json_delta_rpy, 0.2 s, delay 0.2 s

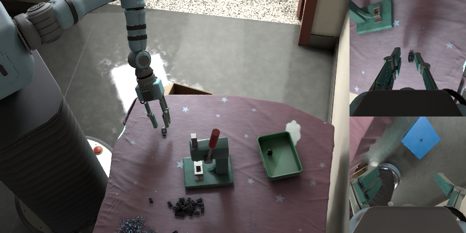R 521 -388 275, 0 0 -100, 0 -100 0, 120. L 250 400 62, 59 -12 -80, -49 -84 -24, 33. Camera 1072 126 1524, -48 19 -86, 52 85 -10

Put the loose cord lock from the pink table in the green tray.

{"left": {"position": {"x": 1.8, "y": -0.7, "z": -10.6}}}
